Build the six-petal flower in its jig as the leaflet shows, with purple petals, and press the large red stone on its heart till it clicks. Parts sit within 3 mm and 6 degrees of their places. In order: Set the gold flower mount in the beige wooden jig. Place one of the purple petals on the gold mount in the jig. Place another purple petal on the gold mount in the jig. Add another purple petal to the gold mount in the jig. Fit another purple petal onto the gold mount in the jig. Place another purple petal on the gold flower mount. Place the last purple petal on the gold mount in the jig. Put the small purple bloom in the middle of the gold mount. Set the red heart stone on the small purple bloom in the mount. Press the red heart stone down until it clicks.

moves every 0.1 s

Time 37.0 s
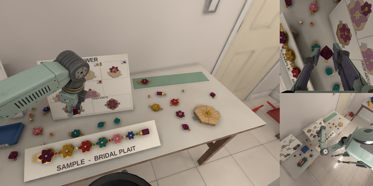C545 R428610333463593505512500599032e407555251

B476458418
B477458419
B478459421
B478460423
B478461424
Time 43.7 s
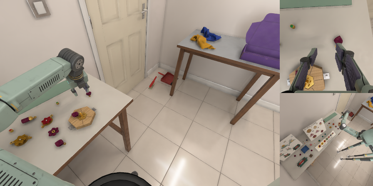C545 R419622376476593527574500567046e409566272

R502506529500518500500
R502510527500518500500
R502514525500518500500
R501518518501516500500
R500518510501514500500
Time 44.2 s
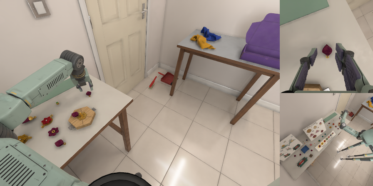C545 R420629388485593533591500542046e411572279

R500512504
R500504501501503501500
hold
R500500500500500500500
hold
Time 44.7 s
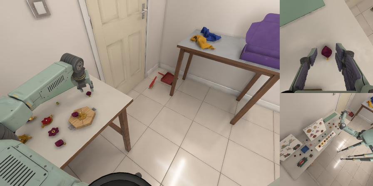C545 R420631389487593534593500537046e411574279

hold
R501505500500494500497
R501510500500489500500
R501513501500490500500
R500512501500493500500
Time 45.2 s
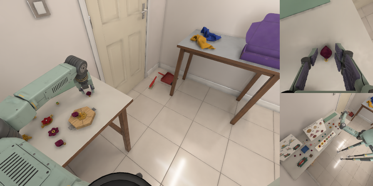C545 R420635390483593532588500548043e412575281

R499509500
R499507499
hold
R500501500
hold
R500501501500500500487
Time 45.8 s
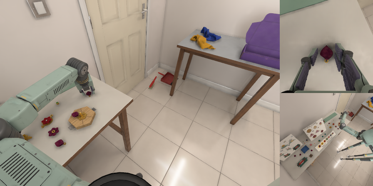C545 R420638389482593532587500549043e412576282

hold
hold
hold
hold
hold
R499501499500500501497
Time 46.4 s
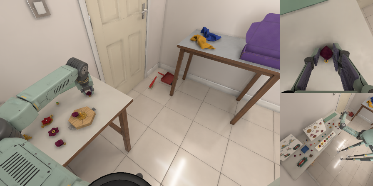C545 R420638390482593532587499549032e412576282

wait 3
R500501500
hold
hold
R500486498
R500472493499501500500
R500466481500502500500
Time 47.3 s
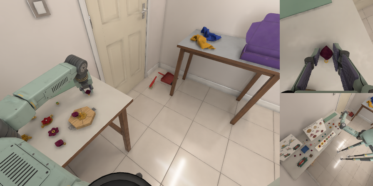C545 R420632388482593532587500549032e412573280

R501470469500503500500
R501479459500503500500
R502487455e488497457
R502494452500502500500e490500456
R502498453499503499500
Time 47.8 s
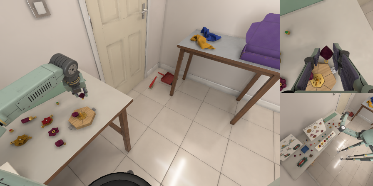C545 R421622367483593534589500545032e406569260

R502506457499503499500
R502513462
R502518477499501500500
R500518493
R500513499
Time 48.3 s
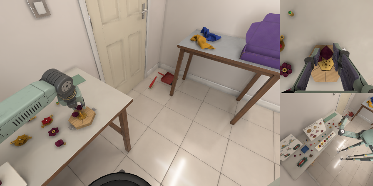C545 R422628352484593534591500542032e404572245

hold
hold
hold
R500501501
hold
R500503500
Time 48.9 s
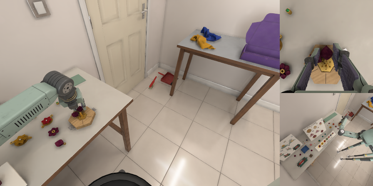C545 R422629352484593533591500542032e404572246

R500503500
R500503500
R500503500
hold
hold
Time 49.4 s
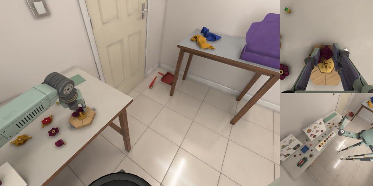C545 R421631352484593533591500542032e404573246

hold
hold
R500500500500501500507
hold
hold
hold
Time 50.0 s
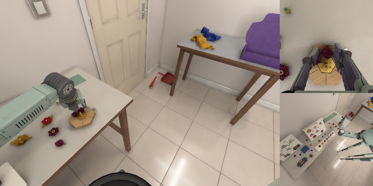C545 R421631352485593533591500542039e404573245

R500498500500499500500
R500487499500498500500
R497474497500497500510
R487469490500494500500
R477472483500491499500
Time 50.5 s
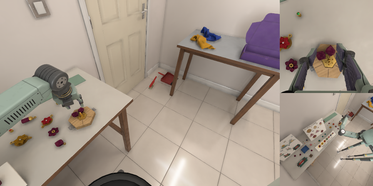C545 R418620349482593532588500548049e405568243

R470481477500490499500
R467490476500490500500
R471496479499491500500
R477498483499493500500
R487499490
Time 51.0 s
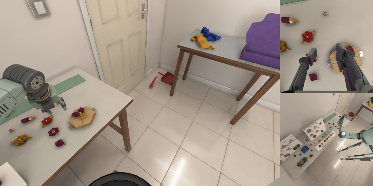C545 R404616338479593529579499561049e406566232

hold
hold
R501501501
hold
hold
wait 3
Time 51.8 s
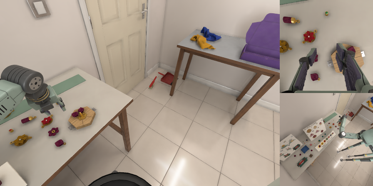C545 R403616338478593529579500561049e406566231

B500502503
B499505510
B498511520
B498516531
B497522542
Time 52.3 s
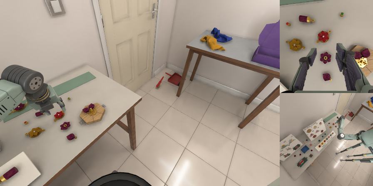C545 R403616338478593528579500561049e406566231

B496527551
B494531558
R500500500 B493534566
B493536571
B492539576
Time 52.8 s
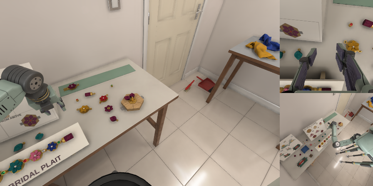C545 R403616338478593529579500561049e409566235

B492540577
B492540578
B492540578
B492539576
B493537572
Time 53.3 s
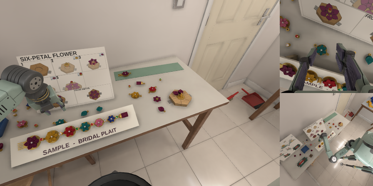C545 R403616338479593529579499561049e409566235

B494533565
B495530558
B495526551
B496522542
B497517532
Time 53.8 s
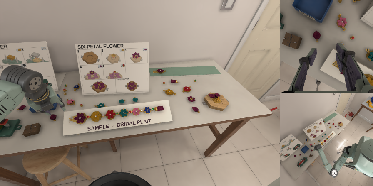C545 R403616338479593529579499561049e407566233

B499510520
B500505509
hold
hold
hold
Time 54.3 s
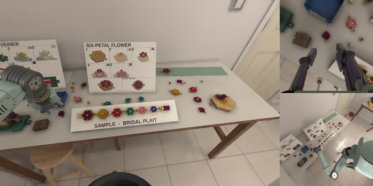C545 R403616338478593529579500561049e406566231

hold
R491503512500500500494
R482508524
R479519527
R482527522
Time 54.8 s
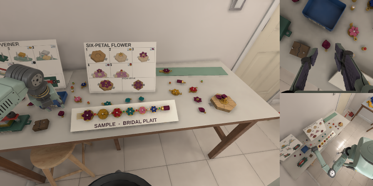C545 R397622347479594528579500561043e405568238

R488531515
R493531509
R497527504
R499522501
R500516500
